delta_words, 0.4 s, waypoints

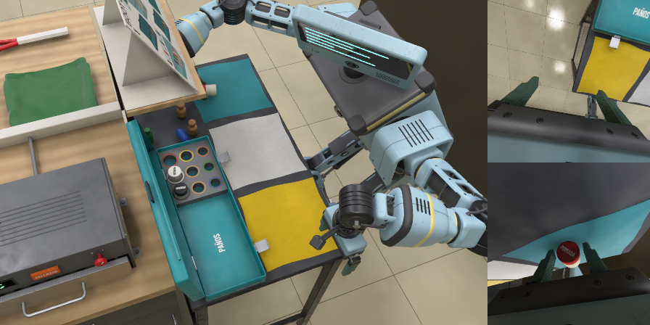R -84 1255 1146, 64 77 8, -12 -1 99, 53. L 266 1049 467, 0 100 0, -35 0 94, 110. Base. Camera 1278, 4 83 56, 100 -5 0

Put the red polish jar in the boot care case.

R right 4 down 6 tipaway 0 B500499500
